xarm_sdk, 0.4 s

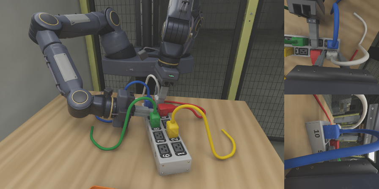R 532 15 56, -17 95 -26, -5 26 97, 0. L 468 37 72, 3 -20 -98, -99 -17 0, 43. Camera 1026 -1 380, -89 -3 -46, -2 100 -2
right.set_servo_cartesian([531.7, 15.1, 55.5, 105.2, 0.1, -169.9])
right.set_gripper_position(0)
left.set_servo_cartesian([468.1, 37.3, 72.5, 179.8, -11.9, -80.1])
left.set_gripper_position(330)

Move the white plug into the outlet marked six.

right.set_servo_cartesian([531.2, 14.0, 37.4, 107.9, 0.2, -169.9])
left.set_servo_cartesian([469.0, 37.5, 77.9, 179.7, -12.0, -80.1])
left.set_gripper_position(0)
